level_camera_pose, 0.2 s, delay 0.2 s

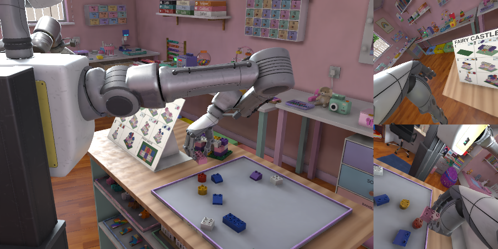R 46 530 1083, -1 100 0, -94 -1 -34, 25, tips 15 29 134, 24 70 135, 7 70 135, -11 47 60. L -463 319 1333, 0 100 0, -10 0 -99, 104, tips 9 10 133, 25 -112 135, 6 -113 135, -11 -113 131. Base. Camera 634, 0 36 93, 100 0 0
R511632521499600500406499466025t500500500i500500500m500500500r500500500 L384580583500600500490500401104t500500500i500500500m500500500r500500500 B500500500

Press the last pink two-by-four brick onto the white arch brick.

R521630538500600500400500497010t505542481i498477492m498480491r500499500
